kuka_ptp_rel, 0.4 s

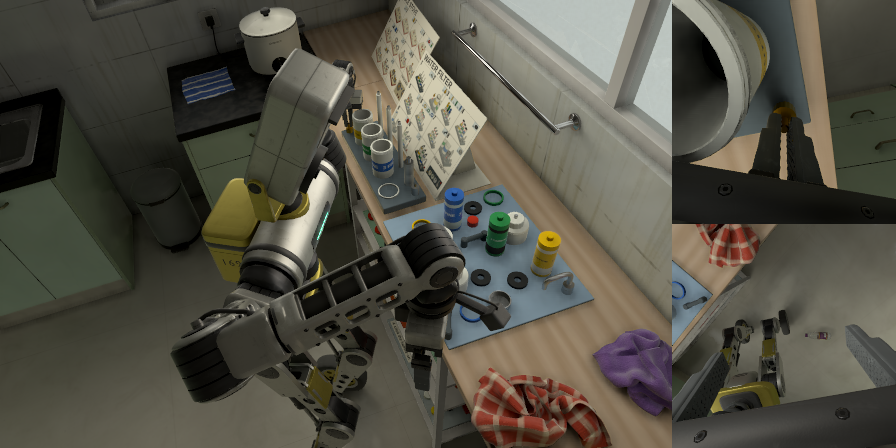R joints -16 138 44 92 -42 102 -146, 368 -270 479, 0 0 -100, 0 -100 0, 110. L joints 106 123 -114 43 -88 76 -162, -58 760 72, 0 0 -100, -99 -12 0, 8. Torso joints 446. Base. Camera 412 -639 1158, -26 63 -74, 96 26 -12

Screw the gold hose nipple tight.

L: PTP_REL {A1 0.18, A2 -0.05, A3 0.02, A4 -0.34, A5 0.17, A6 0.12, A7 -0.66}
L: GRIP(19.7)
